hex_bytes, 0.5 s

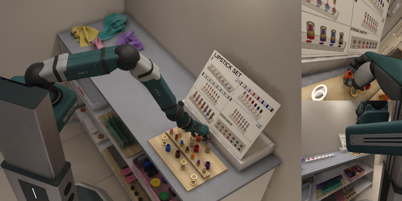R 245 1361 1117, 7 97 25, 96 0 -29, 25, tips 15 27 124, 24 67 125, 6 67 125. Base. Camera 1401, 1 71 70, 100 -1 0

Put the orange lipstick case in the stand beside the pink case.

800800800800800800D197FF81C8017F77C48028007C7801800800800
